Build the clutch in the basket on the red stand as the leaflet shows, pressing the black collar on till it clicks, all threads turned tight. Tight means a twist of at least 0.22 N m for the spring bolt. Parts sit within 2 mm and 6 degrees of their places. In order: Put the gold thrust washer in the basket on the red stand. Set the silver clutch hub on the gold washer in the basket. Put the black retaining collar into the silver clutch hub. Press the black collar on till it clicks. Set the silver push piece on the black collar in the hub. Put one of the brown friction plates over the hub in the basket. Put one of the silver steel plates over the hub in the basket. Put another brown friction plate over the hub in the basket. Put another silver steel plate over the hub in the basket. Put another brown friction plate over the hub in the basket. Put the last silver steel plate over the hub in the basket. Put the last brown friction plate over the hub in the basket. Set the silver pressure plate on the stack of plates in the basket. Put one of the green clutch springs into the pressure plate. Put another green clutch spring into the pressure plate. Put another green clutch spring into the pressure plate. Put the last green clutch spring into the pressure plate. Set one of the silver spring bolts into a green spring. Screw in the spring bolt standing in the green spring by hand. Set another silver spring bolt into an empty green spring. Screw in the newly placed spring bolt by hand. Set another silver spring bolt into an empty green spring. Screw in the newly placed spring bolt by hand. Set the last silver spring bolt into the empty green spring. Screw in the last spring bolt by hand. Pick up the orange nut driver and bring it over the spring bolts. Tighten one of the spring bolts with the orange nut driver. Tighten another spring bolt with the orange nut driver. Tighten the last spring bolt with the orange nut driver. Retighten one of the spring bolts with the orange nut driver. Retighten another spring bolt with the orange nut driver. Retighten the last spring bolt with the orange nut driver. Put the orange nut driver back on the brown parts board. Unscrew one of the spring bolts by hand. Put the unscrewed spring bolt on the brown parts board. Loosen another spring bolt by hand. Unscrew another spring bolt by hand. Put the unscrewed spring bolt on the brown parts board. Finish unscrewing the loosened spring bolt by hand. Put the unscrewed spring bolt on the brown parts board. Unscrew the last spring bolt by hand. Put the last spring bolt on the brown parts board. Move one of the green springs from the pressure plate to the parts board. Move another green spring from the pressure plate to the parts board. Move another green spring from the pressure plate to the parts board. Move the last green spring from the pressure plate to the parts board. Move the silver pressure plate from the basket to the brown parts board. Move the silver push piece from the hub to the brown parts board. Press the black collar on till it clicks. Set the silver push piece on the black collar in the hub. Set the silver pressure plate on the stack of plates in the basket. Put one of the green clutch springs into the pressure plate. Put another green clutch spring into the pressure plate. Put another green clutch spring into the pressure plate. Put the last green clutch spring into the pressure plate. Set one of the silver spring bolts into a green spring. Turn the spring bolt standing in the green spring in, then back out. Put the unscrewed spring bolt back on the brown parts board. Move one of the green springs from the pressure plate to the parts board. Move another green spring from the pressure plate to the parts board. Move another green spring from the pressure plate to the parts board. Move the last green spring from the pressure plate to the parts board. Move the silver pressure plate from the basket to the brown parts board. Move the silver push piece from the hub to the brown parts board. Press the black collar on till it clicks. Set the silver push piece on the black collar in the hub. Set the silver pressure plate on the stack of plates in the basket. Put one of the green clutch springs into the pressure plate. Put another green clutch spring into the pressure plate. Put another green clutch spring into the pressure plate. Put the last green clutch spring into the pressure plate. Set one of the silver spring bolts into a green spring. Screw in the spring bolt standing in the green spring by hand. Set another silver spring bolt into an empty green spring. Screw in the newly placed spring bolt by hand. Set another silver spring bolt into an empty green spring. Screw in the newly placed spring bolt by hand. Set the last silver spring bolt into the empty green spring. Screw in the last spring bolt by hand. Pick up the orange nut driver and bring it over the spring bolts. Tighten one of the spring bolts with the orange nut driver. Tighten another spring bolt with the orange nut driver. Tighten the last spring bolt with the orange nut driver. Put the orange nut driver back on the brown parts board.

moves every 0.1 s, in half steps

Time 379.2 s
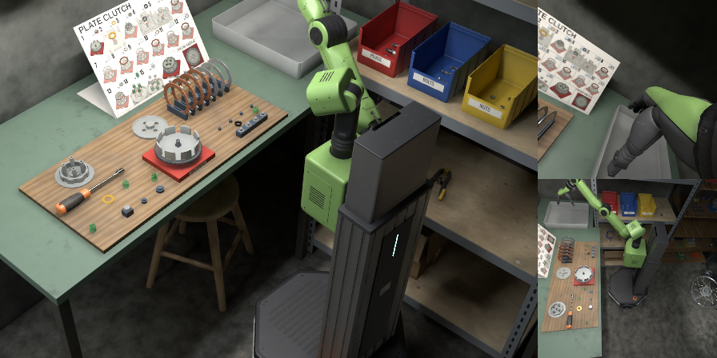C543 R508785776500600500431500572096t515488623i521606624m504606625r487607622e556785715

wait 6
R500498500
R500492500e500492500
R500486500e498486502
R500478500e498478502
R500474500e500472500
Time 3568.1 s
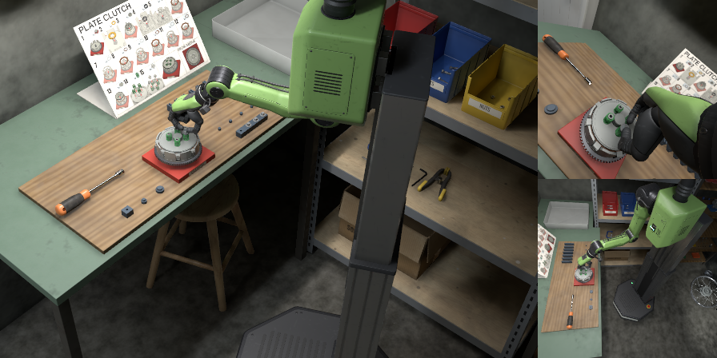C543 R456832658500600500410500544004t518533606i518559608m507545570r490541562e551790636

Rt491501500i509498500
Rt491502500i507497500
R500500500t496503500i502495500
Rt502506499i498493498
Rt506509498i495491497
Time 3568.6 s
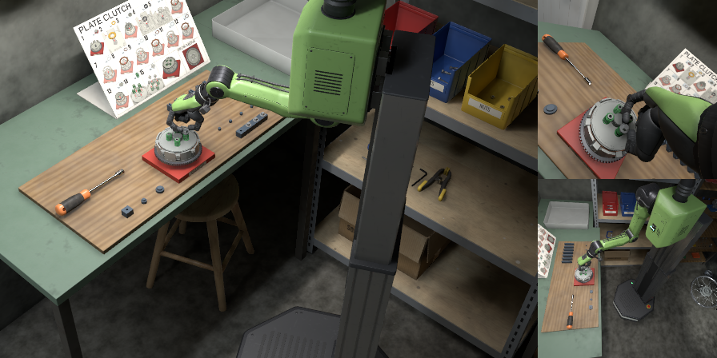C543 R456832658500600500410500544000t509537606i526554608m507545570r490541562e551790636

Rt507506498
Ri496494497
hold
Rt506505497
Rt507506497i497494496
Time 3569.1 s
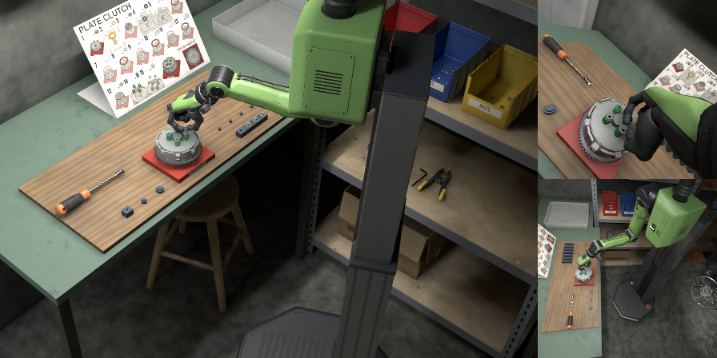C543 R456832658500600500410500544000t512537607i524554609m507545570r490541562e551790636

hold
Rt508506496i497494496
hold
hold
Rt504498500i498501500
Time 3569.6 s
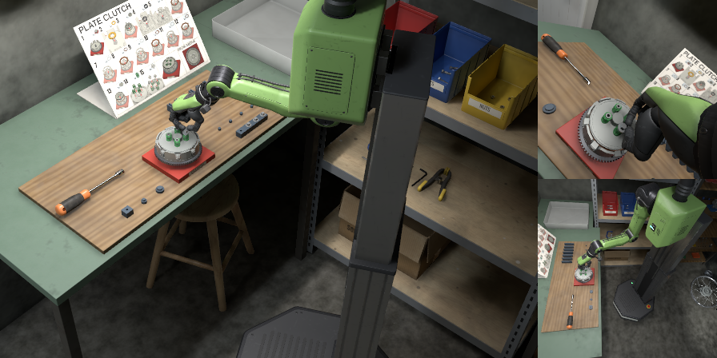C543 R457832659500600500410500544000t515537606i520554608m507545570r490541562e551790636

Rt504497500i498504500
Rt504496500i498506500
Rt501498500i500505500
Rt496499500i504502500
Rt492500500i508499500
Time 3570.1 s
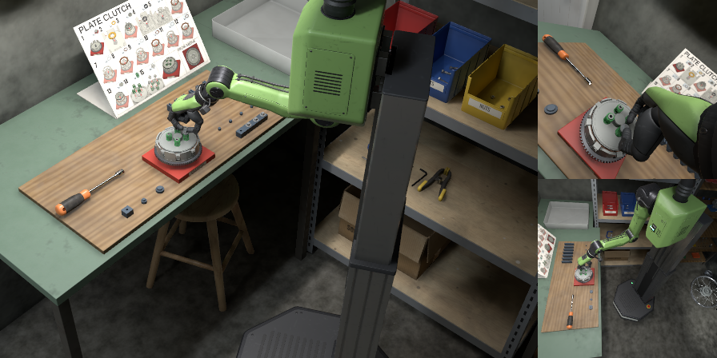C543 R456832658500600500410500544004t517533606i519560608m507545570r490541562e551790636

Rt491502500i509497500
Ri505496500
Rt500505500i500494499
Rt505508498i495491497
Rt506509498i494491497
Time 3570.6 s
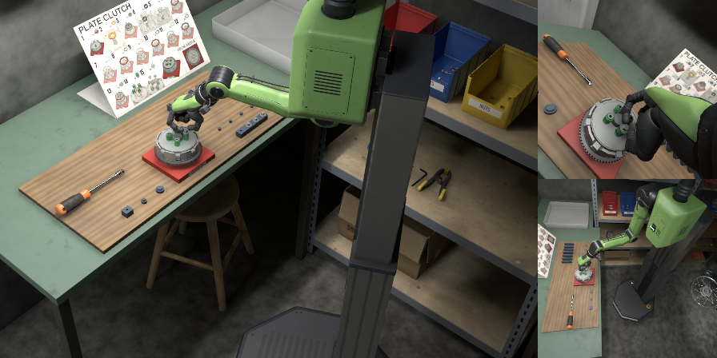C543 R456832658500600500410500544000t510538606i526553608m507545570r490541562e551790636

Rt506505498
Ri496494497
Rt507506497
Ri498494496
Rt506506496
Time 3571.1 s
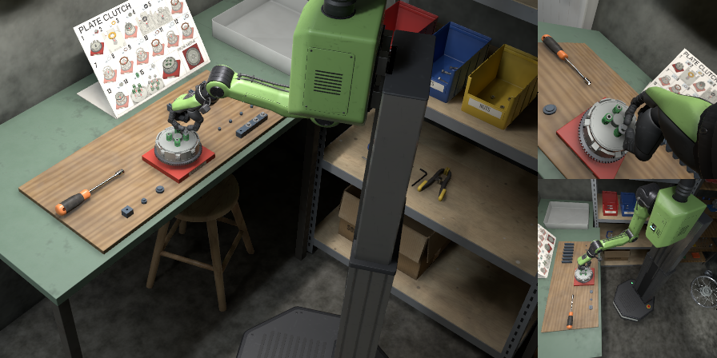C543 R456832658500600500410500544000t513537607i522554609m507545570r490541562e551790636

Rt507506496
Ri499494496
Rt507507496
hold
Rt504498500i498503500
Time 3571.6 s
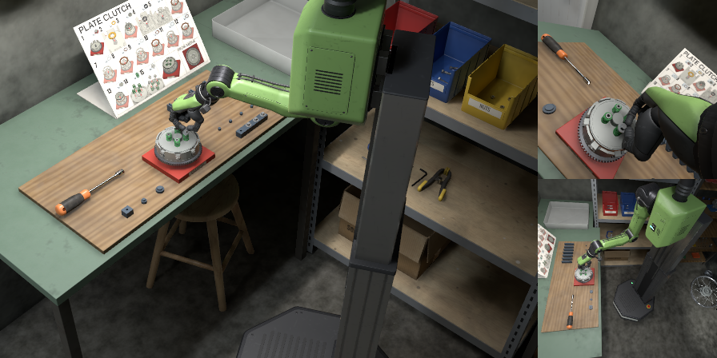C543 R457832659500600500410500544000t515537606i520553608m507545570r490541562e551790636

Rt504496500i498506500
hold
Rt499498500i502504500
Rt493500500i506500500
Rt491501500i509498500
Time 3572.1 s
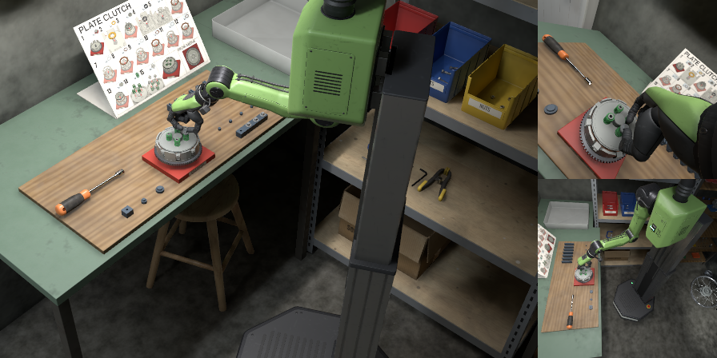C543 R456832658500600500410500544004t515533606i521559608m507545570r490541562e551790636

Rt493502500i507496500
Rt498504500i502495499
Rt503507499i497492498
Rt506509498i495491497
Rt506506498i496493497
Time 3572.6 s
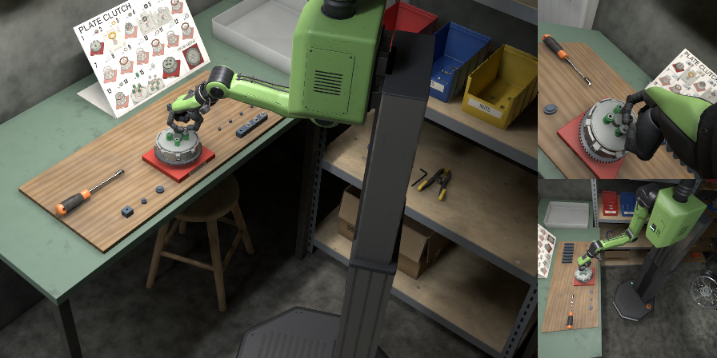C543 R456832658500600500410500544000t511538606i526553608m507545570r490541562e551790636

hold
Rt506505497i495494496
Rt506505497
Rt507506496
Rt507507496i497494496
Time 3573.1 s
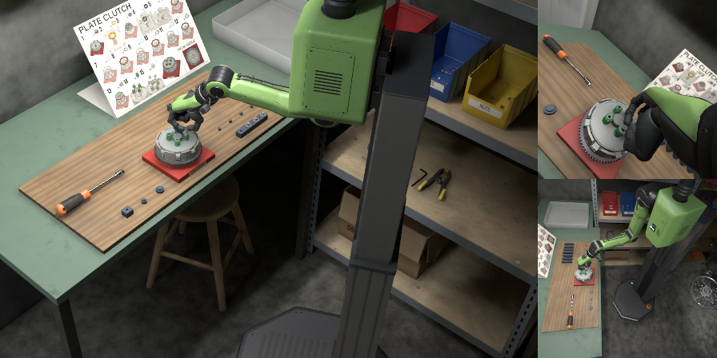C543 R456832658500600500410500544000t512536607i522554609m507545570r490541562e551790636

Rt507507496
Rt507507496
hold
Rt504498500i500502500
Rt504497500i499505500
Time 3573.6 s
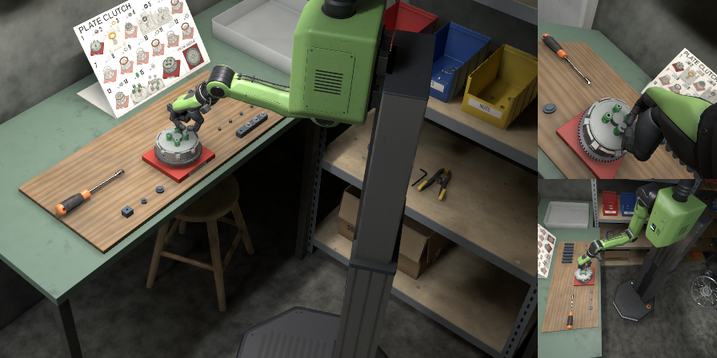C543 R457832659500600500410500544000t516536606i519554608m507545570r490541562e551790636

Rt504496500i499506500
Rt500498499i501504500
Rt495499500i505501500
Rt491501500i508498500
Rt491502500i508497500
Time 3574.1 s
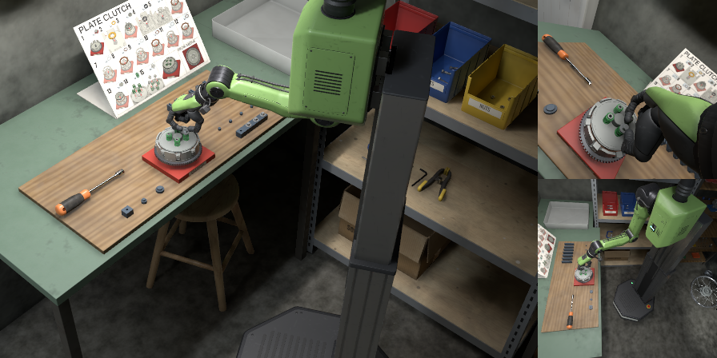C543 R457832658500600500410500544003t512533606i525558608m507545570r490541562e551790636

Rt495503500i504496500
Rt501505500i499494499
Rt505508498i495491497
Rt506509498i495491497
Rt506505498i496494497
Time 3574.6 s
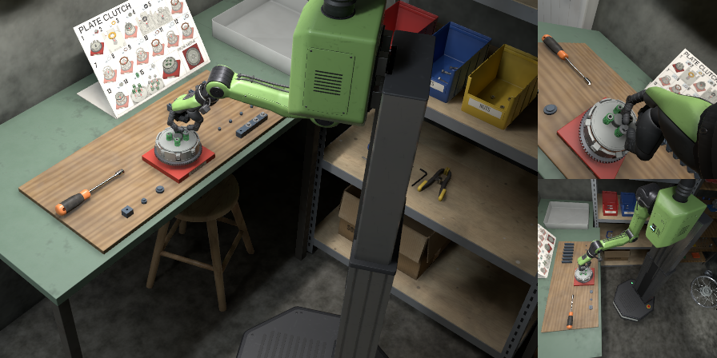C543 R456832658500600500410500544000t510538607i526552609m507545570r490541562e551790636

hold
Rt507505497
Ri496494495
Rt507507496
Ri496494496
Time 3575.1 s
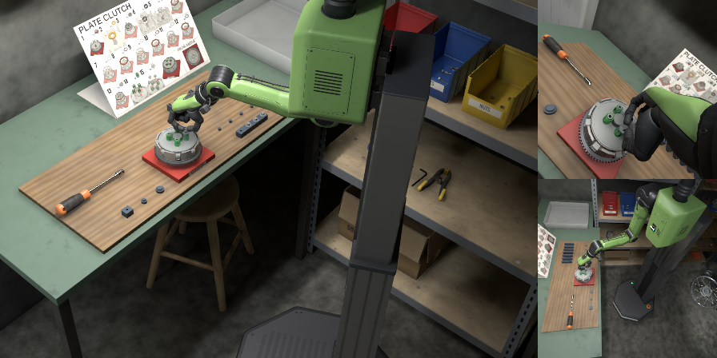C543 R457832658500600500410500544000t514535607i522554609m507545570r490541562e551790636

Rt506508495
hold
R500502500t505508495i501494496
Rt503499499i500503500
Rt502498499i499506500
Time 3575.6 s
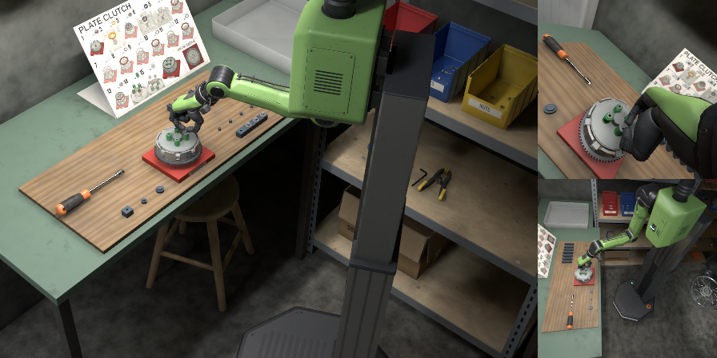C543 R457832658500600500410500544000t518535606i519555608m507545570r490541562e551790636

Ri500505500
Rt496498500i503503500
Rt492500500i507499500
Rt490501500i508497500
Rt493502500i505496500
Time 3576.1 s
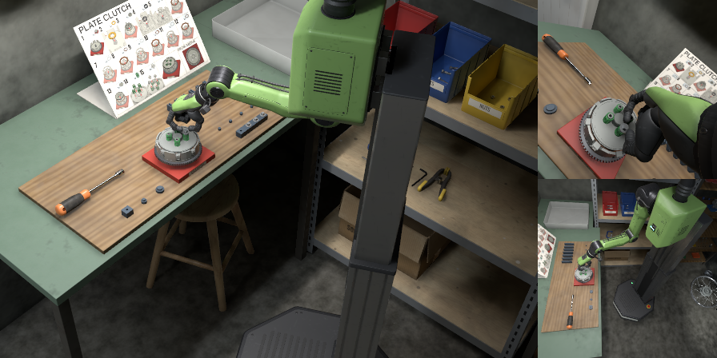C543 R457832658500600500410500544002t510534606i526557608m507545570r490541562e551790636

Rt499504499i501495499
Rt504508498i496492497
Rt506509498i495491497
Rt506506499
Ri496494497
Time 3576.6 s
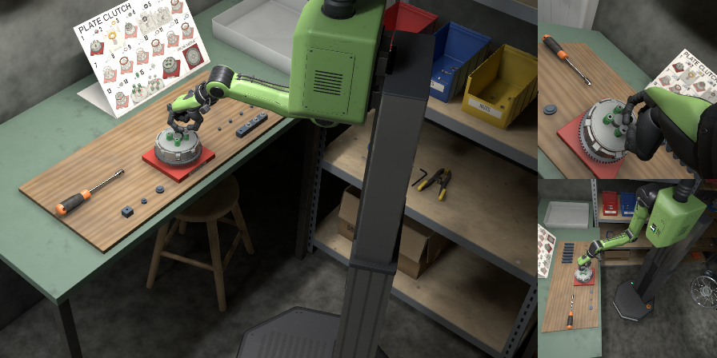C543 R456832658500600500410500544000t511538607i525553609m507545570r490541562e551790636

Rt506505497
Rt507505497
Ri498494496
Rt507506497
Ri498494496
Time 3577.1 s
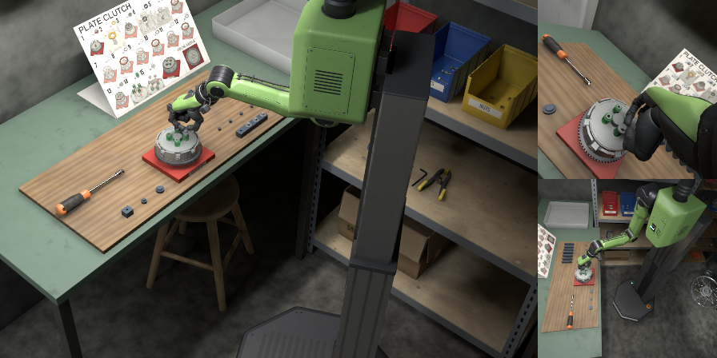C543 R457832659500600500410500544000t513537606i521554609m507545570r490541562e551790636

Rt507506496
hold
Rt505497500i500503500
Rt505496500i499506500
Rt504496501i499507501
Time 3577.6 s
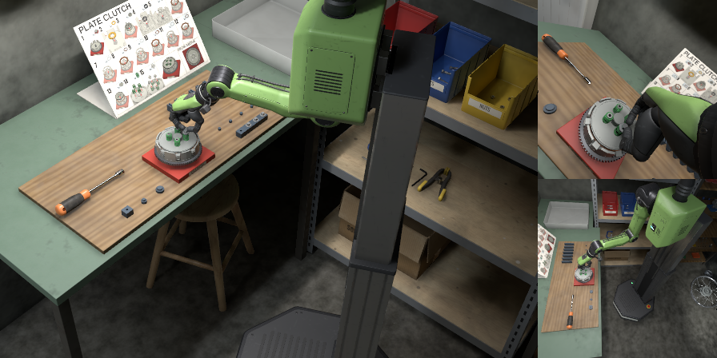C543 R457832658500600500410500544002t518534606i518557608m507545570r490541562e551790636

Rt499498500i501504501
Rt494499500i506501500
Rt491501500i508498500
Rt491502500i507497500
Rt496503500i503495500
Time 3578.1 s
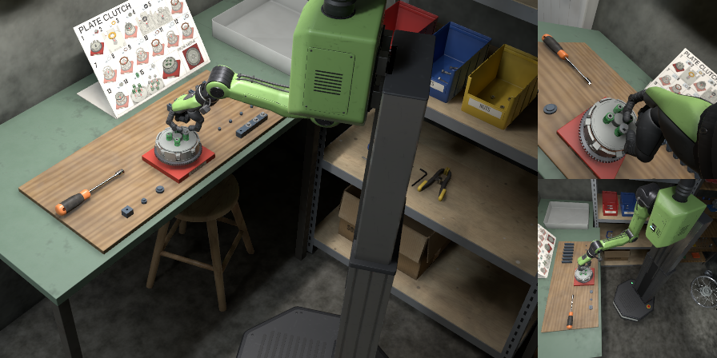C543 R457832658500600500410500544002t509534606i527557609m507545570r490541562e551790636

Rt502506499i498493498
Rt506509498i495491497
Rt507507498i495493497
hold
Rt506505497
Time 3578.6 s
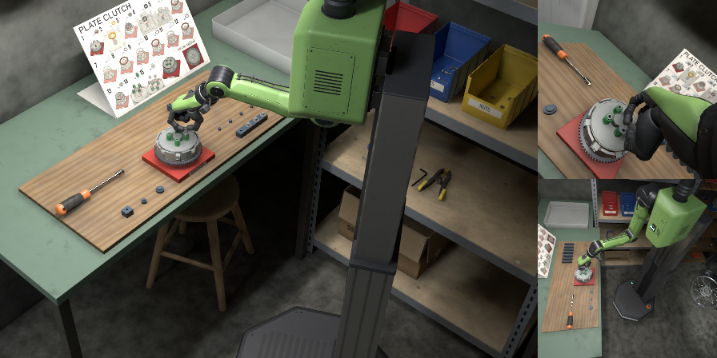C543 R456832658500600500410500544000t512537607i523554609m507545570r490541562e551790636

Rt506506497i498494496
Rt506506496
Rt507506496i498494496
Ri498494496
Rt507506496
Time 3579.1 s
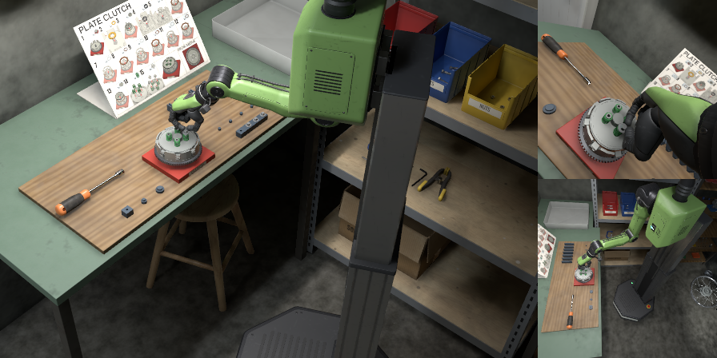C543 R457832659500600500410500544000t514537606i520554608m507545570r490541562e551790636

hold
Rt504498500i499502500
Rt504497500i498504500
Rt505496500i499506500
Rt501498500
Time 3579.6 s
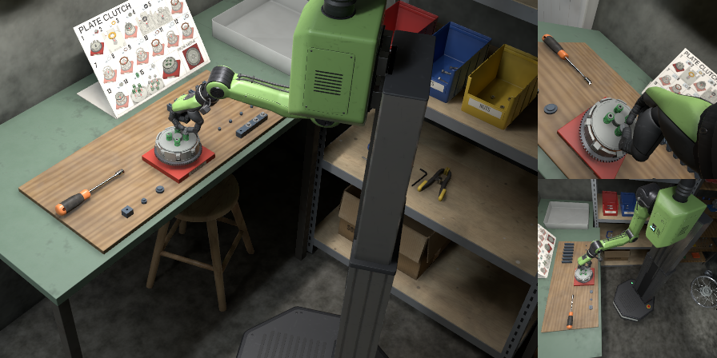C543 R457832658500600500410500544003t519534606i518558608m507545570r490541562e551790636

Rt496499500i504502500
Rt491500500i507499500
Rt491501500i509497500
Rt494502500i505496500
Rt500505500i500494499
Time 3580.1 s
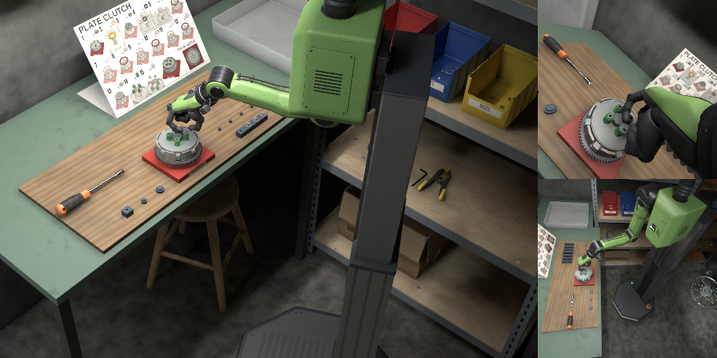C543 R457832658500600500410500544001t508534606i528556608m507545570r490541562e551790636

Rt505508499i495492498
Rt506509498i494491497
Rt506505498i496494497
hold
Rt506506497i498494496
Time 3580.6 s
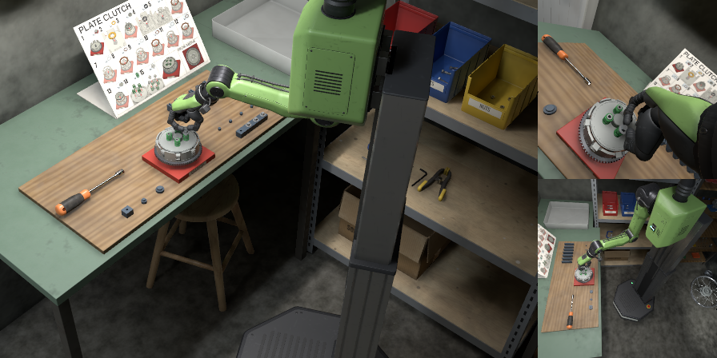C543 R456832658500600500410500544000t512537607i523553609m507545570r490541562e551790636

Rt506506496
Rt507506496
Rt507506496i498494496
Ri498494496
Rt507507496
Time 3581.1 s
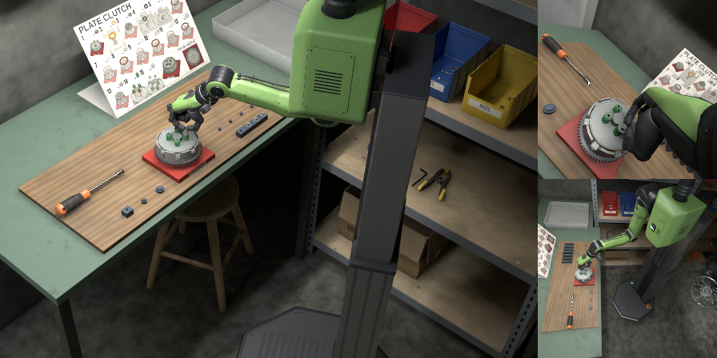C543 R457832659500600500410500544000t514537606i520554608m507545570r490541562e551790636

hold
Rt504497500i498503500
Rt504496500i498506500
hold
Rt499498500i502504500
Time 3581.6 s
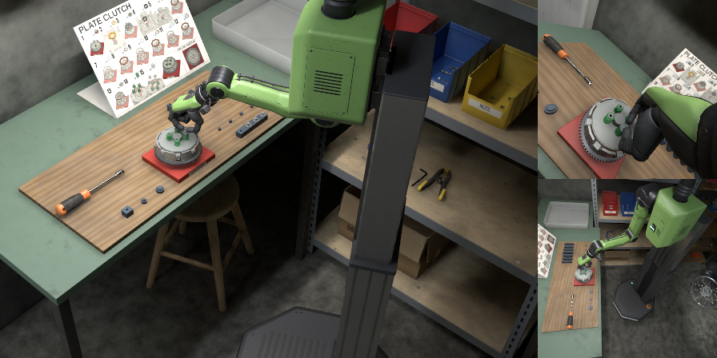C543 R457832658500600500410500544003t518533606i518559608m507545570r490541562e551790636

Rt493500500i506500500
Rt491501500i509498500
Rt493502500i507496500
Rt498503500i502495500
Rt503507499i497492498
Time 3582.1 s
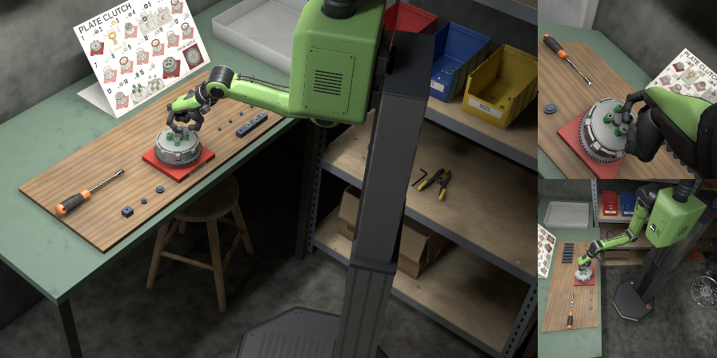C543 R457832658500600500410500544000t509536606i527555608m507545570r490541562e551790636

Rt506509498i495491497
Rt506506498i496493497
hold
Rt506505497i495494496
Rt506505497
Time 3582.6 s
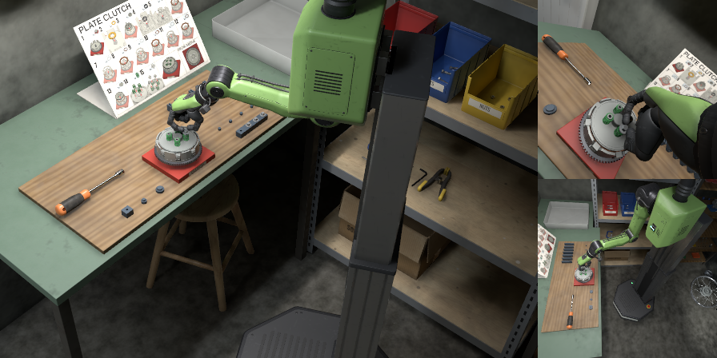C543 R456832658500600500410500544000t511537606i524554609m507545570r490541562e551790636

Rt507506497
Ri497494496
Rt507507496
Rt507507496
Ri501495497
Rt504498500i500502500
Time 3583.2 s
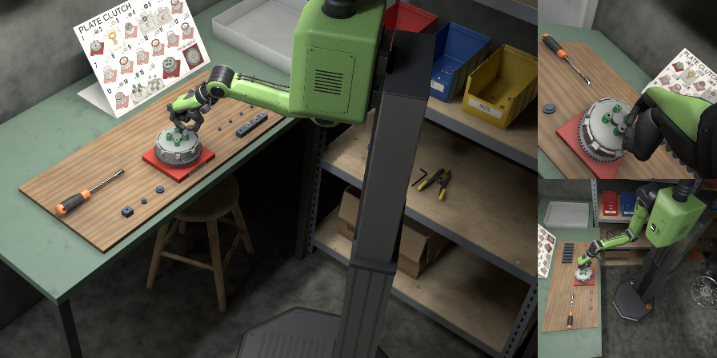C543 R457832659500600500410500544000t515537606i519553608m507545570r490541562e551790636

Rt504496500i499505501
Rt504495500i499506501
Rt501498500i501505501
Rt495499500i505502500
R500500502t492501500i508498499
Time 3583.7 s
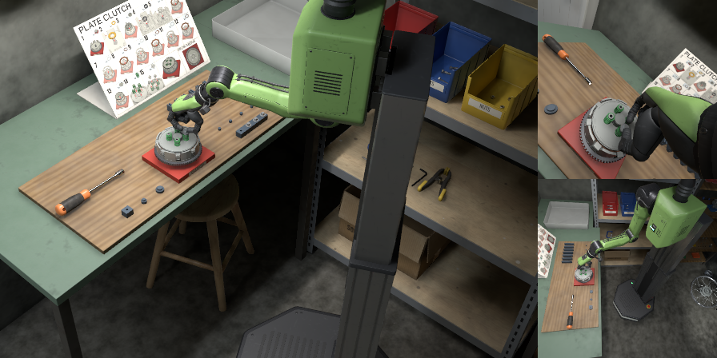C543 R456832658500600500410500544004t517533606i520560609m507545570r490541562e551790636

Rt491502500i508496499
Rt495503500i504495499
Rt500506499i498494499
Rt505508498i495492497
Rt506508498i495492497
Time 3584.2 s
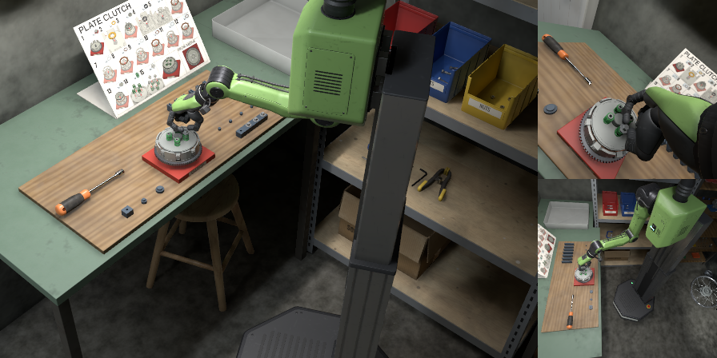C543 R456832658500600500410500544000t510538606i526553608m507545570r490541562e551790636

Rt506505498
Rt506505498
Rt507505497
Ri496494496
Rt507506497
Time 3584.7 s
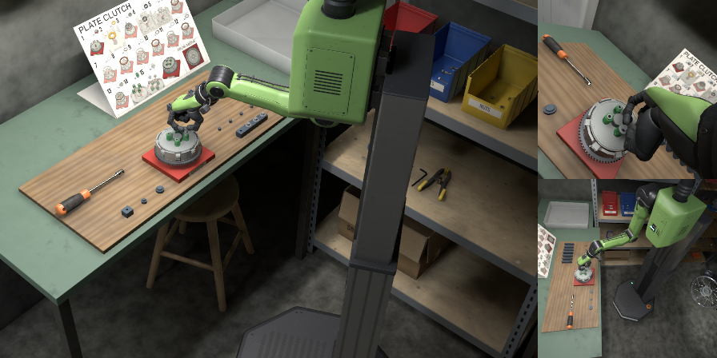C543 R456832658500600500410500544000t512537606i524553609m507545570r490541562e551790636

Rt507506496
Rt507506496i498494496
Rt507506496
hold
Rt504497501i499504501
